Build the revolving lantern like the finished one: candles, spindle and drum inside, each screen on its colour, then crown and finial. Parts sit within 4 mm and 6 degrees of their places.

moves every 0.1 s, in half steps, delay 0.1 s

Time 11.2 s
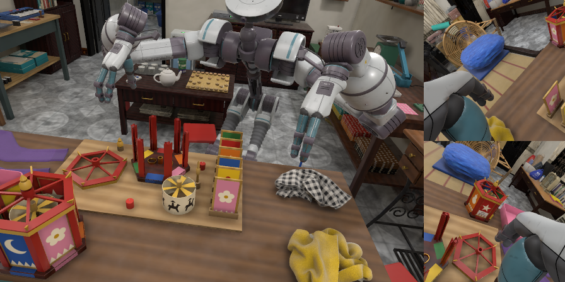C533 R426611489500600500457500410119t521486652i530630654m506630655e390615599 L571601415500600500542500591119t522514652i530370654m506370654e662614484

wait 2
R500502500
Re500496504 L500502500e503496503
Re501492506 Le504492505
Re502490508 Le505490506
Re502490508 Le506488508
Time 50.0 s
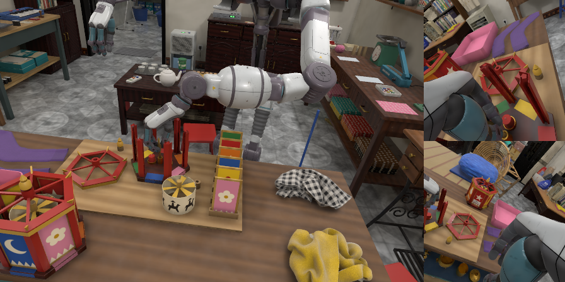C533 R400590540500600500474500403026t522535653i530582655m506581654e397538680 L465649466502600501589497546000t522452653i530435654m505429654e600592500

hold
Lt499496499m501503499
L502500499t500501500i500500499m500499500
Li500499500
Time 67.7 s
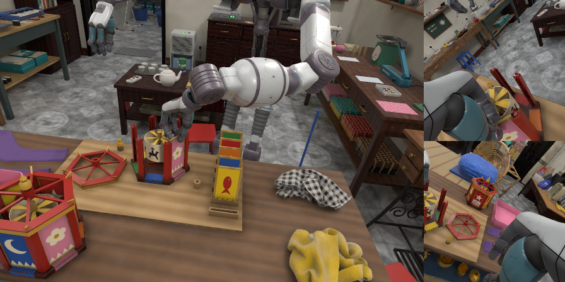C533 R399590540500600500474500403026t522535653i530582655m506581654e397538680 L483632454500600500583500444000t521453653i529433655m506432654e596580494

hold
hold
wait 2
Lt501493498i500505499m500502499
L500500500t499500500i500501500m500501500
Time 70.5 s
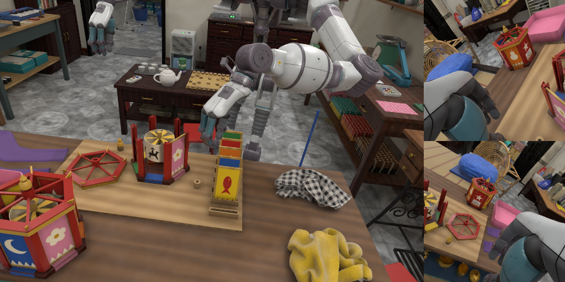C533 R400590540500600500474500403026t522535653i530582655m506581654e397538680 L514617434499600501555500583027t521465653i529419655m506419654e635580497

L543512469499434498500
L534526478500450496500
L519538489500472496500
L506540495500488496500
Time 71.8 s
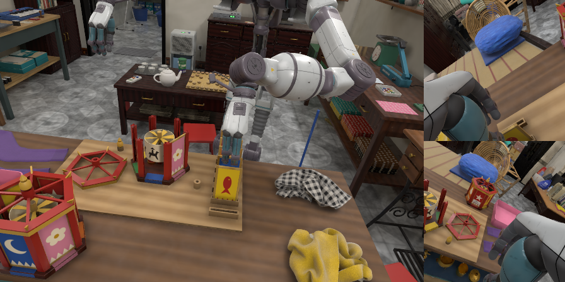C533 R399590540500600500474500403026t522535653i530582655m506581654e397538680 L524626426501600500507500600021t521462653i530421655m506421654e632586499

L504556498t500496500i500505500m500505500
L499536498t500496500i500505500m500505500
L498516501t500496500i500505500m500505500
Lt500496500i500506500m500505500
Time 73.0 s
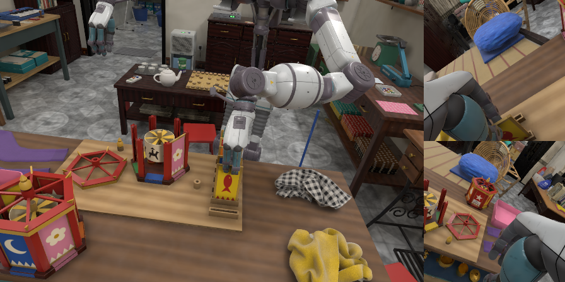C533 R399590540500600500474500403026t522535653i530582655m506581654e397538680 L525634425500600500507500600000t521453653i529433655m505432654e632588500

L488388508500510500500i500509497e501454478
L474372516500520500500e496446473
L453376532500536500500e490446474
L433392546502554499500
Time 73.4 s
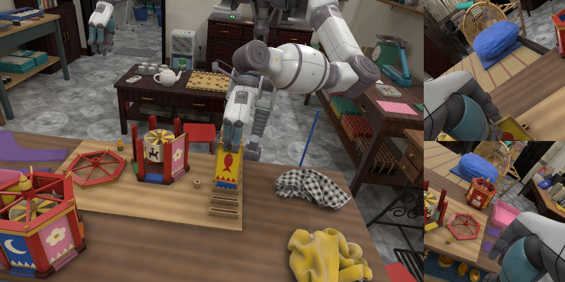C533 R400590540500600500474500403026t522535653i530582655m506581654e397538680 L523613427500600499514501599000t521453653i530433655m506432654e632580496

L413416560502568499500
L400438566501576502500
L396460570501582502500
L394468571501582502500e449482486
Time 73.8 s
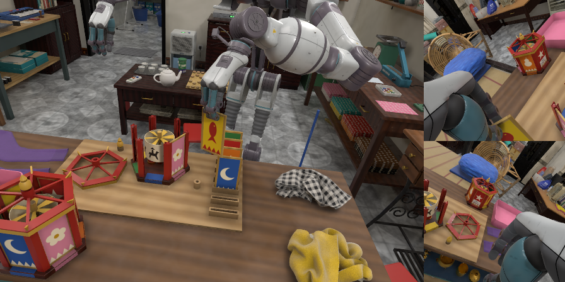C533 R400590540500600500474500403026t522535653i530582655m506581654e397538680 L507596438501600500554500584000t521453653i530433655m506432654e627573492

L396472570501582502500
L394474571501582502500
L394474571503582501500
L394474571503582501500
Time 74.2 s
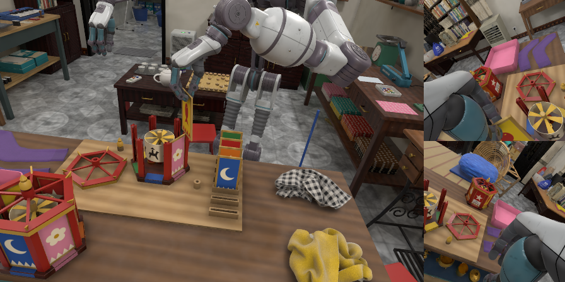C533 R400590540500600500474500403026t522535653i530582655m506581654e397538680 L486590452501600499591500541000t521453653i530433655m506432654e615569489

L394474571503582501500
L394474571501582502500
L397476569501580502500
L407486565501574502500
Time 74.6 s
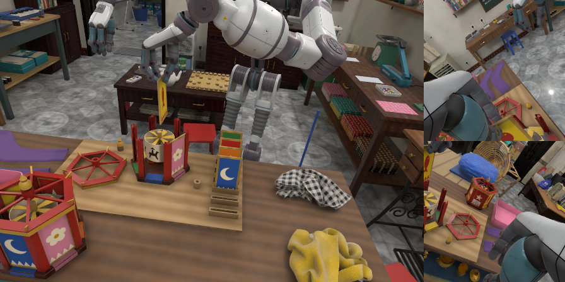C533 R400590540500600500474500403026t522535653i530582655m506581654e397538680 L465584466501600500599499485000t521453653i530433655m506432654e592565489

L426516549500556500500
L450542534500538500500e432500520
L476554515500520500500e469512514
L493544503e493516508
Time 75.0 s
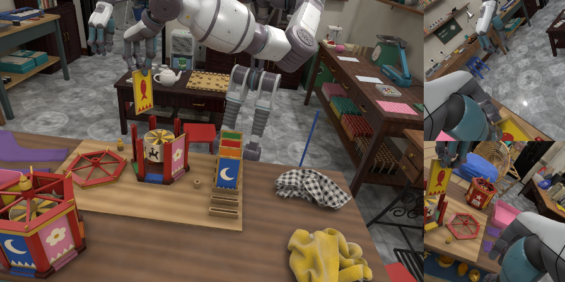C533 R399590540500600500474500403026t522535653i530582655m506581654e397538680 L450586477500600500584500446000t521453653i530433655m506432654e571562493

L502526499
hold
hold
L498498501
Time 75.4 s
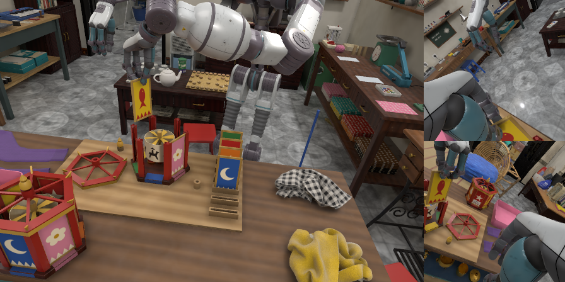C533 R400590540500600500474500403026t522535653i530582655m506581654e397538680 L449593477500600500583500444000t521453653i530433655m506432654e570565494

hold
L500504500503498501500
L501508497504494505500t502488496m500505498
L501518497504494505500
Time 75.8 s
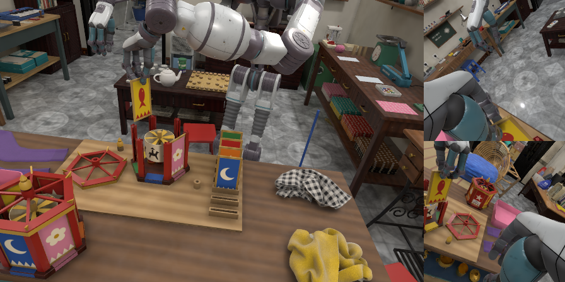C533 R399590540500600500474500403026t522535653i530582655m506581654e397538680 L449593477500600500583500444000t521453653i530433655m506432654e570565494

L502526499
L500536500
L500550500
L500570500
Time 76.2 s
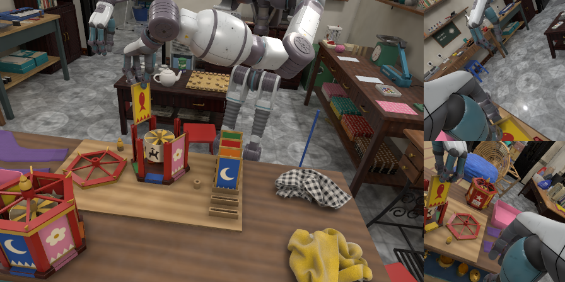C533 R400590540500600500474500403026t522535653i530582655m506581654e397538680 L449597477498600502584503446000t521453653i530433655m506432654e572569495

L500588500
L499598498
L500602500e505542515
L500594500e505536515
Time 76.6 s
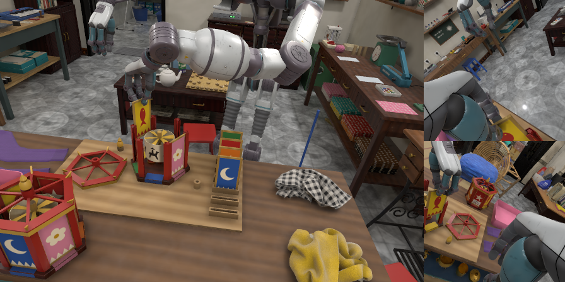C533 R400590540500600500474500403026t522535653i530582655m506581654e397538680 L449614477498600502584503446000t521453653i530433655m506432654e572577498

L500578500e502530514
L500556500e500522513
L500540500
L499524498
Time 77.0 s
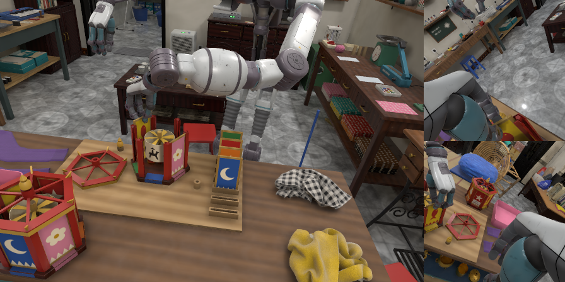C533 R399590540500600500474500403026t522535653i530582655m506581654e397538680 L449630477498600502584503446000t522453653i530433655m506432654e572583501

hold
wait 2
L500500500t501494498i500505498m500502499
Lt500501500i500501500m500501500
Li500499500m500499500
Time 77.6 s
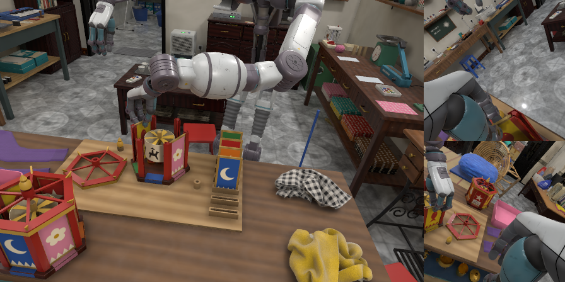C533 R400590540500600500474500403026t522535653i530582655m506581654e397538680 L449633477498600502584503446001t522454653i530433655m506432654e572584502

hold
L500498500t500500499i500499500m500499500
L500494500t500501500i500499500m500498500
L500480500t500505500i500494500m500495500
L502464499t500509501i500490500m500491500
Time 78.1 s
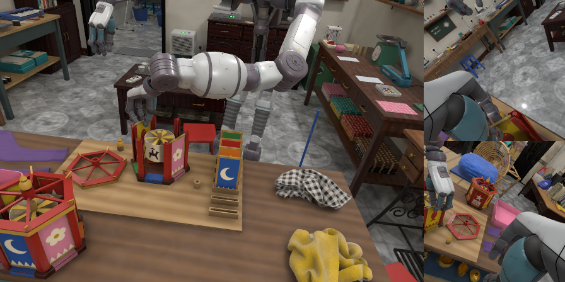C533 R400590540500600500474500403026t522535653i530582655m506581654e397538680 L449632477498600502584503446006t521456653i530431655m506429654e572584502

L505440497501496502500t500510501i500488500m500490500
L513426494500490500500t500506500i500492500
L535438484500472500500t500502500
L560466472502454499500e595504476
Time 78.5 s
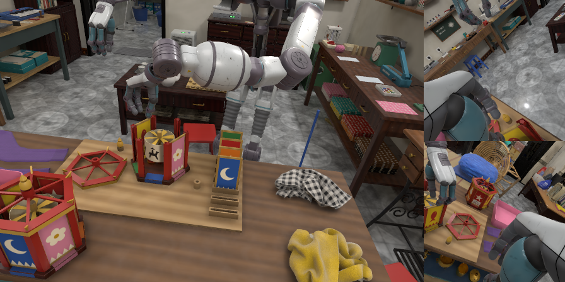C533 R399590540500600500474500403026t522535653i530582655m506581654e397538680 L450620476497600502587503450027t521466653i530419655m506419654e574581499

L586492458502436499500
L600496450500424500500
L605498450500420500500
L604502452502420499500
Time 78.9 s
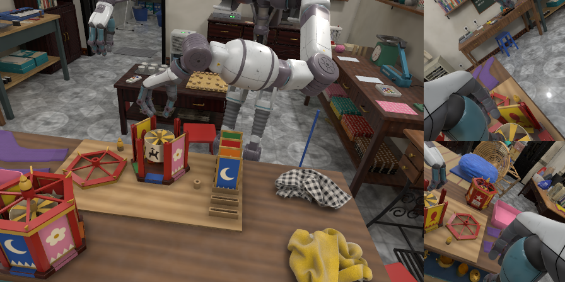C533 R400590540500600500474500403026t522535653i530582655m506581654e397538680 L468617468497600500600503494027t521466653i530418655m506419654e597583495

L601498452502420499500
L601500451501418497500
L603502451501418497500
L602502449501418497500
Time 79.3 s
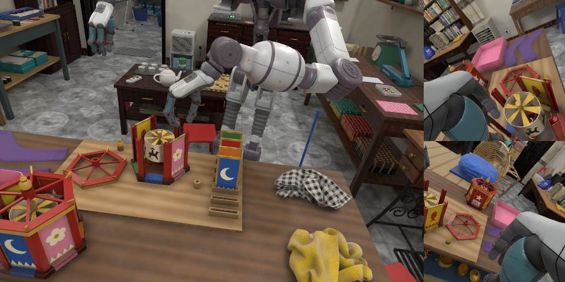C533 R399590540500600500474500403026t522535653i530582655m506581654e397538680 L488617458498600500587502549027t521466653i530418655m506419654e619586497

L604500448501418497500
L602500449500420496500
L600500450500420496500
L595504452500424496500e520504506
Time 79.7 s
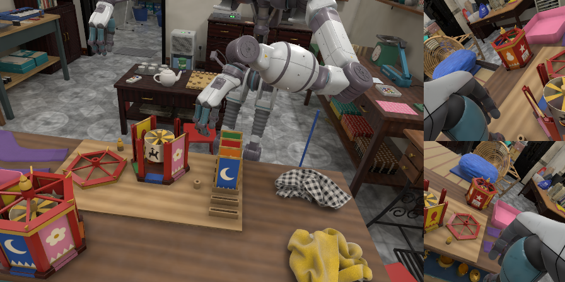C533 R400590540500600500474500403026t522535653i530582655m506581654e397538680 L509617448498600500548501588027t521466653i530418655m506419654e631589500

L577514462501438497500
L557526472501454497500
L530538484501474497500
L510540493
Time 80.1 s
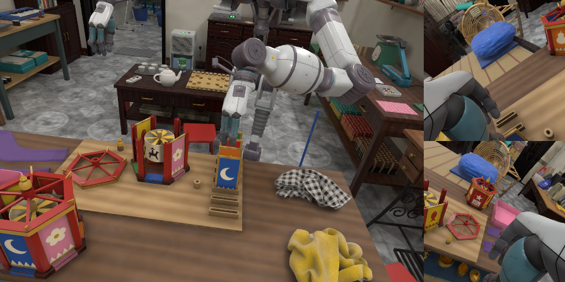C533 R400590540500600500474500403026t522535653i530582655m506581654e397538680 L524620440498600500510501600027t521466653i530418655m506419654e635591502

L500528500
L500512500501500497500
hold
hold
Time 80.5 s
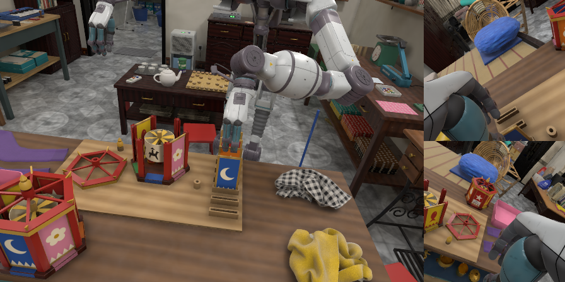C533 R399590540500600500474500403026t522535653i530582655m506581654e397538680 L525624440500600500508500600027t521466653i530418655m506419654e634593503

hold
L505512497t500495500i500504500m500504500
L510526493t500494500i500506500m500505500
L512548492t500494500i500506500m500505500
L508560494t500495500i500506500m500505500e508514514
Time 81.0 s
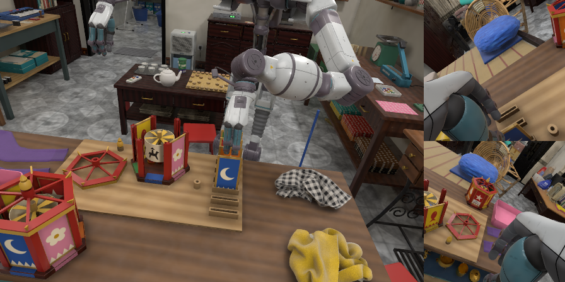C533 R399590540500600500474500403026t522535653i530582655m506581654e397538680 L526627439500600500508500600018t521461653i530423655m506423655e635593504

L503556497t500495500i500506500m500505500e505514511
L501538497t500495500i500506500m500505500e503510507
L499520503t500495500i500507500m500505500e502508504
Lt500495500i500507500m500505500
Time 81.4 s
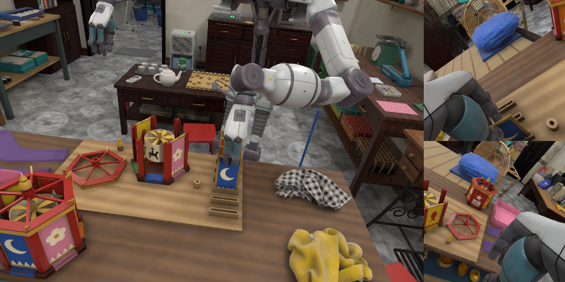C533 R400590540500600500474500403026t522535653i530582655m506581654e397538680 L526637439500600500508500600005t522455653i530430655m506429655e636596506

L500498500t500500499i500502499m500505500
Lt500496498i499505498m500501499
Lt501490496i499507497m500501498
L500496500t501484495i499510496m500502498
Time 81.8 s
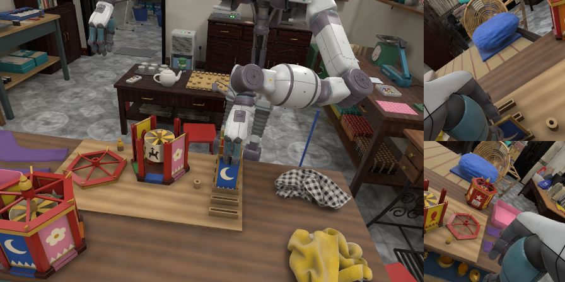C533 R400590540500600500474500403026t522535653i530582655m506581654e397538680 L527637439500600500508500600002t521455653i530433655m506432654e636596506

L500482500t501484495i500511496m500504498
L500464500
L500436500
L494412501
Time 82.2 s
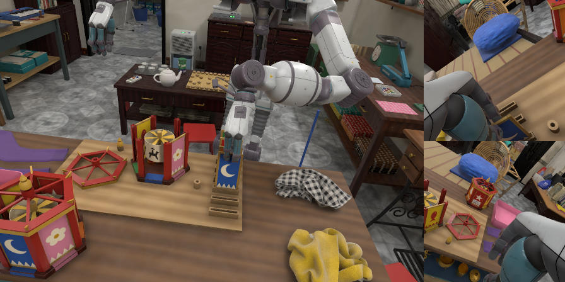C533 R399590540500600500474500403026t522535653i530582655m506581654e397538680 L526633439500600500508500600000t521453653i530433655m506432654e636595505

L477388502e470458468
L452376505e444452460
L422382507e413454459
L397400510e388462463
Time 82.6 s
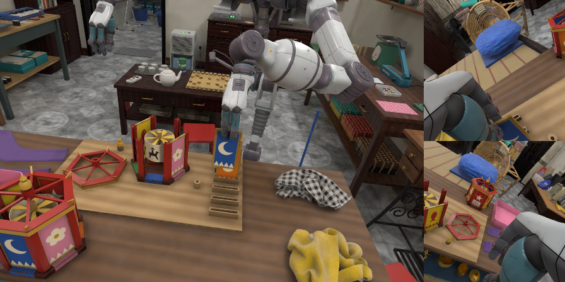C533 R400590540500600500474500403026t522535653i530582655m506581654e397538680 L520610439499600500508500600000t521453653i531433655m506432654e631588500

L379420509e374464470
L371430511e367460478
L367438513e365458485
L367440513e366454491
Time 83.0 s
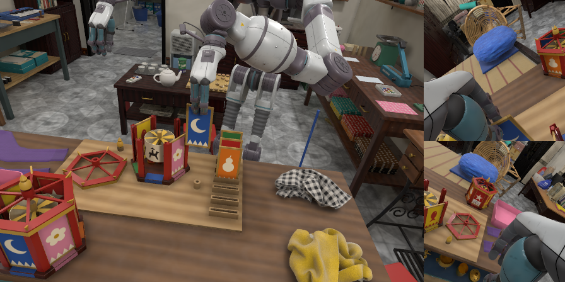C533 R399590540500600500474500403026t522535653i530582655m506581654e397538680 L496594441500600501508499600000t521453653i531433655m506432654e607580494

L369446512e369452498
L373454512e378452508
L397486510
L426522507
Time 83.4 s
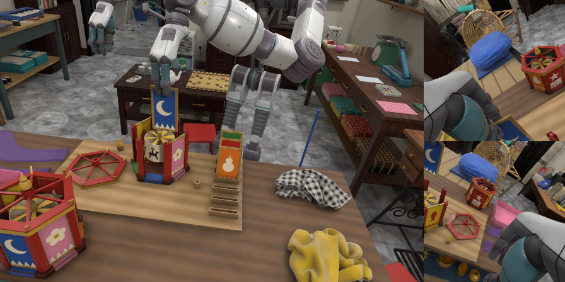C533 R399590540500600500474500403026t522535653i530582655m506581654e397538680 L470584444500600501508499600000t521453653i531433655m506432654e580571493

L463546501
L488544499
L501528497
hold
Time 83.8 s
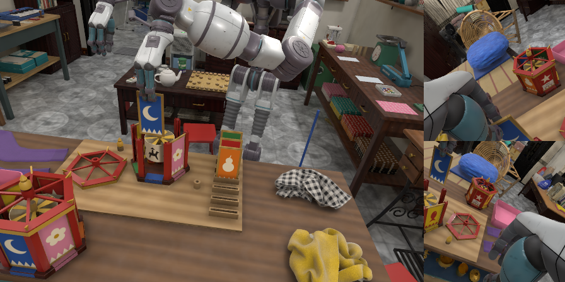C533 R399590540500600500474500403026t522535653i530582655m506581654e397538680 L463592444500600500508499600000t521453653i531433655m506432654e572571496

hold
hold
hold
L502502499
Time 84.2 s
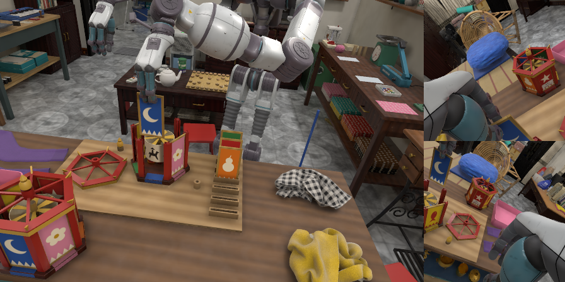C533 R399590540500600500474500403026t522535653i530582655m506581654e397538680 L463592444500600500508500600000t521453653i531433655m506432654e572572496

hold
L504502498
hold
hold
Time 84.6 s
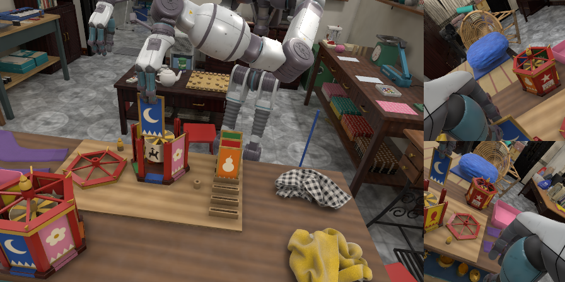C533 R400590540500600500474500403026t522535653i530582655m506581654e397538680 L463592444500600500508500600000t521453653i531433655m506432654e573573496

hold
L503504503496494500500
L504510505491490500500t502486496
L503522505493490499500
L501530502
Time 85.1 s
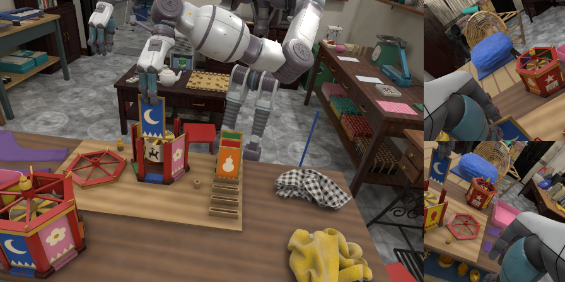C533 R400590540500600500474500403026t522535653i530582655m506581654e397538680 L464594444500600497504503600000t521453653i531433655m506431654e573574497

L500542500
L500554500e511522506
L500576500e513530509
L502594499e513540514
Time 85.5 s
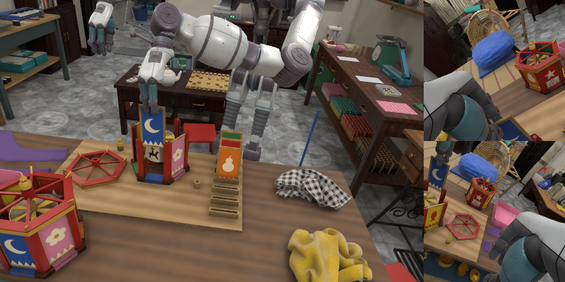C533 R399590540500600500474500403026t522535653i530582655m506581654e397538680 L464603445500600496502504600000t521453653i531433655m506431654e573577498

L502604499e513546518
L500602500e511544519
L499588498e508536518
L500574500e506530517
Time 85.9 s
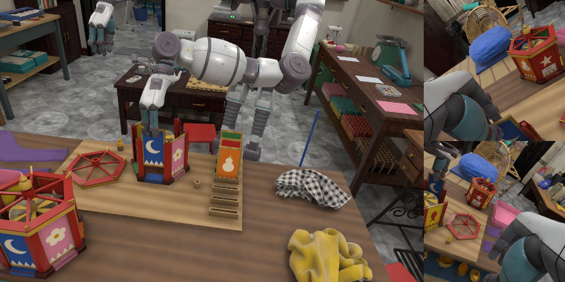C533 R399590540500600500474500403026t522535653i530582655m506581654e397538680 L464623445501600496502504600000t521453653i531433655m506431654e575585501

L500552500e505520511
L500536500
L499516498
hold
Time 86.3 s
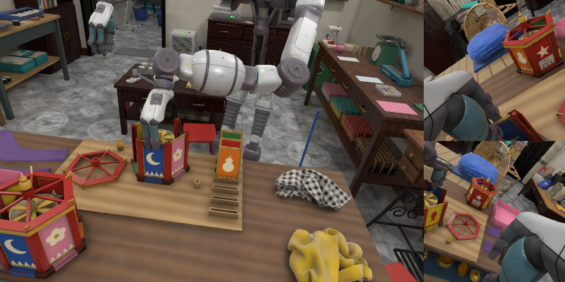C533 R400590540500600500474500403026t522535653i530582655m506581654e397538680 L464633444500600496502504600000t521453653i531433655m506431654e576590504

L500500500498500501500
hold
hold
L500498500t501493498i499505498m500502499
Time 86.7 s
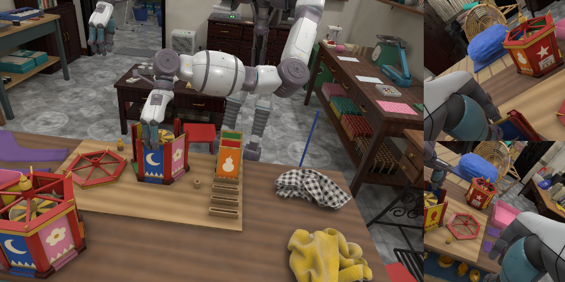C533 R400590540500600500474500403026t522535653i530582655m506581654e397538680 L464633444500600495502505600000t521453653i531433655m506431654e576590504

Lt499500500i500501500m500501500
Lt500501500i500499500m500499500
hold
L500498500t500500499i500499500m500499500
L500494500t500501500i500499500m500499500
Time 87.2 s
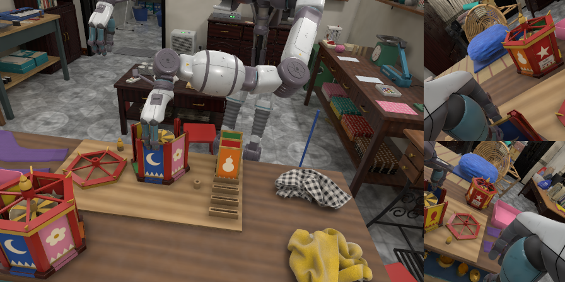C533 R400590540500600500474500403026t522535653i530582655m506581654e397538680 L464633444500600495502505600004t521455653i530432655m506430655e576590504

L500480500t500505500i500495500m500495500
L503464501t500508500i500490499m500492500
L507440501t500510500i500488499m500490500
L519428502t500506500
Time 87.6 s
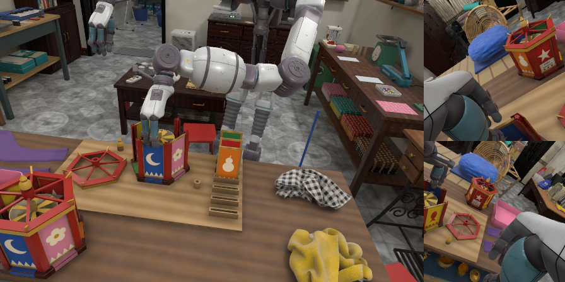C533 R399590540500600500474500403026t522535653i530582655m506581654e397538680 L464628445500600495502505600017t521461653i530424655m506423655e576589503

L552440507502502499500e550486479
L587466513504502500500i499499500e587502480
L621488515504502500500e619516485
L635496517504504500500e631522493
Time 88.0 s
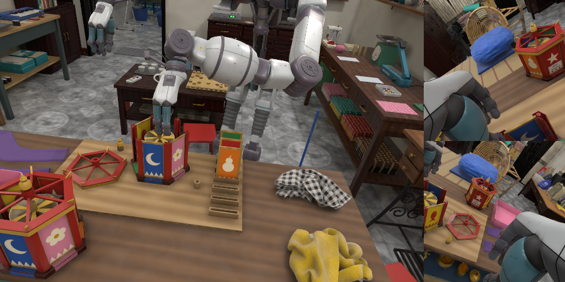C533 R399590540500600500474500403026t522535653i530582655m506581654e397538680 L476617446500600496503504600027t521465653i530418654m506418655e585587499

L642500516504504498500e638518498
L641502519504504498500e639512505
L639500520504502498500e637506512
L634502520506502499500e634500518
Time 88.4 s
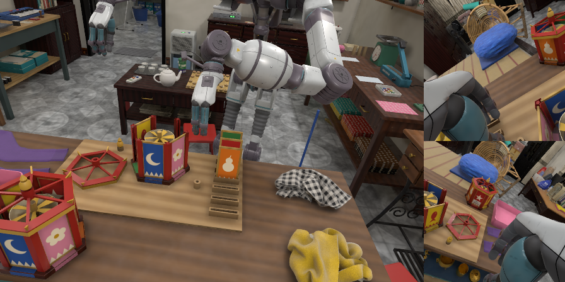C533 R400590540500600500474500403026t522535653i530582655m506581654e397538680 L504617450499600497506503600027t521465653i530418654m506418655e613591499

L615514516506502499500
L586528511
L547538507
L519538502
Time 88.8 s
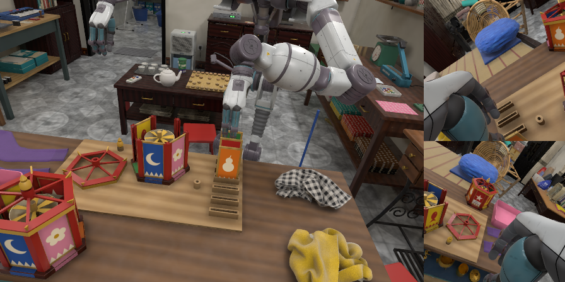C533 R400590540500600500474500403026t522535653i530582655m506581654e397538680 L525620453499600499507501600027t521465653i530418654m506418655e636591503

L501528502
hold
hold
hold
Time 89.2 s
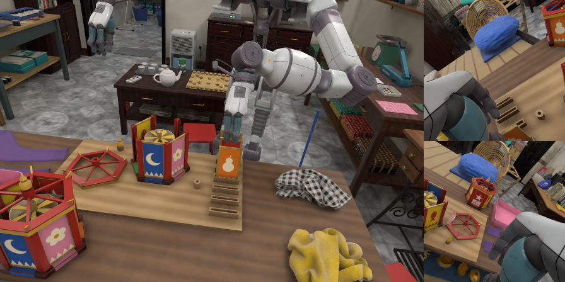C533 R399590540500600500474500403026t522535653i530582655m506581654e397538680 L526624453500600500507500600027t521465653i530418654m506418655e639593505

L500500500500502500500
hold
hold
L505512496t500496500i500502500m500504500
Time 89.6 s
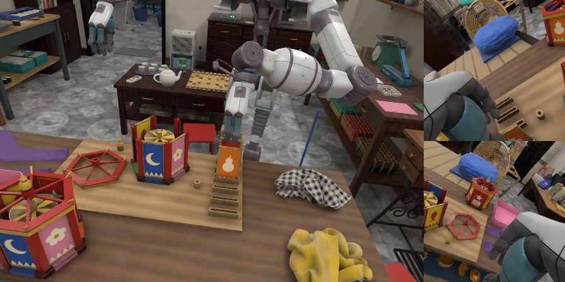C533 R400590540500600500474500403026t522535653i530582655m506581654e397538680 L526624453500600500508500600027t521465653i530418654m506418655e639593505

L509524491t500495500i500504500m500505500
L511546491t500495500m500505500
L508558494t500496500i500504500m500505500e509512511
L504554498t500496500i500504500m500505500
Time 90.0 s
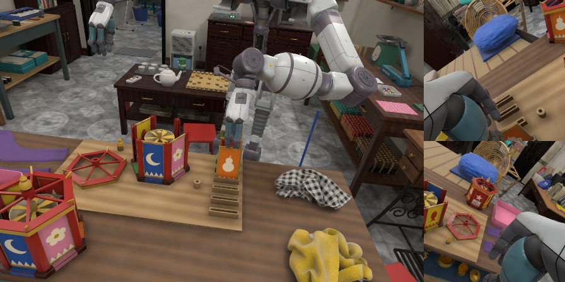C533 R400590540500600500474500403026t522535653i530582655m506581654e397538680 L527631452500600500508500600017t521460653i529422654m506424655e640594506

L500536500t500496500i500504500m500505500
L498516501t500496500i500504500m500505500
Lt500496500i500504500m500506500
Lt500495500i500504500m500506500
